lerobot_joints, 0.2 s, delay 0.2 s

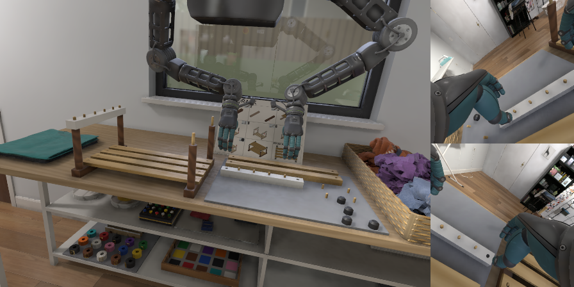R joints -24 17 -73 100 -56 -72 87, 88 40 131, 0 2 -100, 100 1 0, 47, tips 15 16 125, 21 78 126, 4 78 125, -13 78 122. L joints -12 64 -86 118 -52 -65 116, 85 251 132, 0 2 -100, -100 -1 0, 46, tips 15 -16 125, 21 -77 125, 4 -77 125, -12 -78 121. Torso joints 709. Base. Camera 989 152 426, -94 -17 -31, -21 98 8
{"right_j1.pos": -23.7, "right_j2.pos": 16.8, "right_j3.pos": -73.4, "right_j4.pos": 100.4, "right_j5.pos": -56.0, "right_j6.pos": -71.6, "right_j7.pos": 87.0, "right_grip.pos": 49, "right_thumb_x.pos": 15.1, "right_thumb_y.pos": 15.8, "right_thumb_z.pos": 124.8, "right_index_x.pos": 20.8, "right_index_y.pos": 77.8, "right_index_z.pos": 125.7, "right_middle_x.pos": 4.2, "right_middle_y.pos": 77.6, "right_middle_z.pos": 125.2, "right_ring_x.pos": -12.6, "right_ring_y.pos": 78.1, "right_ring_z.pos": 121.8, "left_j1.pos": -12.2, "left_j2.pos": 64.2, "left_j3.pos": -85.9, "left_j4.pos": 118.3, "left_j5.pos": -51.6, "left_j6.pos": -65.3, "left_j7.pos": 115.9, "left_grip.pos": 48, "left_thumb_x.pos": 15.2, "left_thumb_y.pos": -15.8, "left_thumb_z.pos": 124.8, "left_index_x.pos": 21.1, "left_index_y.pos": -76.9, "left_index_z.pos": 125.4, "left_middle_x.pos": 4.4, "left_middle_y.pos": -76.9, "left_middle_z.pos": 125.1, "left_ring_x.pos": -12.1, "left_ring_y.pos": -77.7, "left_ring_z.pos": 121.4, "t1.pos": 709.3, "forward.pos": 0.0, "left.pos": 0.0, "turn_left.pos": 0.0}

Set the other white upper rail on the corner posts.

{"right_j1.pos": -23.7, "right_j2.pos": 17.0, "right_j3.pos": -73.4, "right_j4.pos": 100.5, "right_j5.pos": -56.0, "right_j6.pos": -71.6, "right_j7.pos": 87.0, "right_grip.pos": 49, "right_thumb_x.pos": 15.3, "right_thumb_y.pos": 15.5, "right_thumb_z.pos": 124.8, "right_index_x.pos": 20.8, "right_index_y.pos": 78.0, "right_index_z.pos": 125.7, "right_middle_x.pos": 4.2, "right_middle_y.pos": 77.6, "right_middle_z.pos": 125.1, "right_ring_x.pos": -12.5, "right_ring_y.pos": 78.3, "right_ring_z.pos": 121.7, "left_j1.pos": -12.2, "left_j2.pos": 64.0, "left_j3.pos": -85.9, "left_j4.pos": 118.3, "left_j5.pos": -51.6, "left_j6.pos": -65.5, "left_j7.pos": 115.8, "left_grip.pos": 48, "left_thumb_x.pos": 15.4, "left_thumb_y.pos": -14.9, "left_thumb_z.pos": 124.9, "left_index_x.pos": 21.0, "left_index_y.pos": -77.0, "left_index_z.pos": 125.4, "left_middle_x.pos": 4.4, "left_middle_y.pos": -76.8, "left_middle_z.pos": 125.1, "left_ring_x.pos": -12.1, "left_ring_y.pos": -77.6, "left_ring_z.pos": 121.4, "t1.pos": 709.3, "forward.pos": 0.9, "left.pos": 35.6, "turn_left.pos": 0.1}
